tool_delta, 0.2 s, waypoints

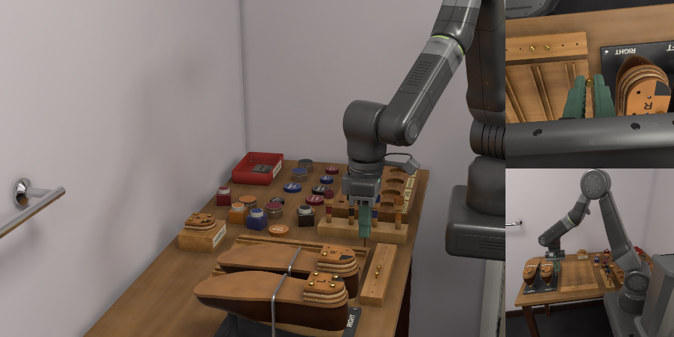R 201 606 1259, 0 100 0, -30 0 -95, 9. Base. Camera 783, -1 35 94, 100 4 0

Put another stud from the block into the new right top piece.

R487550465500500500491 B500500500
